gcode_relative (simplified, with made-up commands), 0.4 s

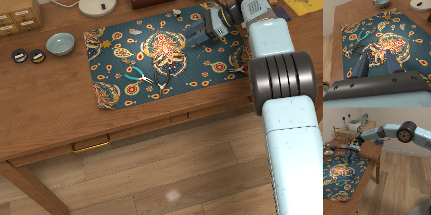R 759 -696 96, 73 44 -53, 51 -86 -1, 45. Camera 383 13 873, 34 -45 -83, -86 -50 -8

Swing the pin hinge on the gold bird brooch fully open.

G91 G1 X11.3 Y-19.8 Z-14.0 A-0.3 B0.1 C-0.9 S44.8
